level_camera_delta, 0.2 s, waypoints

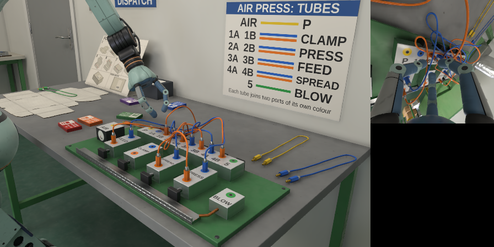R -89 304 959, 44 81 -38, 48 -58 -66, 27, tips 0 -21 146, 19 11 146, -19 11 147. Base. Camera 406, 0 34 94, 100 0 0

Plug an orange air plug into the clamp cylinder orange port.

R493475506500500500499t500500500i500500500m500500500 B500500500
